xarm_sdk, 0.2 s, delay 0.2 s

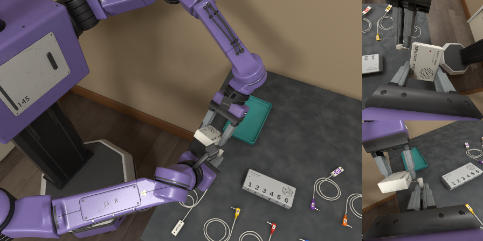R 624 118 98, 17 80 -58, 98 -21 -1, 9. L 580 189 95, -11 -56 -82, -98 20 0, 60. Camera 720 -223 762, -30 49 -82, 85 53 1
right.set_servo_cartesian([624.0, 118.1, 97.6, -179.5, -54.8, 77.4])
right.set_gripper_position(80)
left.set_servo_cartesian([579.7, 188.5, 94.8, 179.9, -34.7, -101.4])
left.set_gripper_position(541)

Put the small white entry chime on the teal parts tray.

right.set_servo_cartesian([620.8, 121.9, 96.2, -180.1, -55.8, 78.5])
right.set_gripper_position(0)
left.set_servo_cartesian([579.6, 188.5, 95.1, 179.9, -34.7, -101.4])
left.set_gripper_position(450)
